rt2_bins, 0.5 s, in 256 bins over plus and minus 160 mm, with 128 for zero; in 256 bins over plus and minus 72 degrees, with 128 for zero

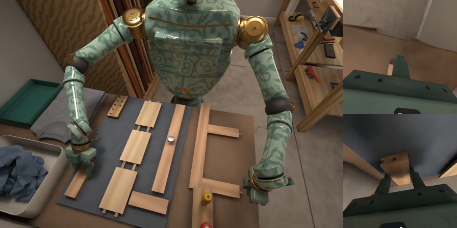R 650 -345 831, 57 -1 -82, 2 100 0, 50. L 574 338 846, 1 5 -100, 100 1 1, 0. Base. Camera 791 106 1569, -57 -17 -80, -24 97 -3

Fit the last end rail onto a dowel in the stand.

0 125 140 151 128 128 128 163 128 128 128 128 128 128 255 128 128 128
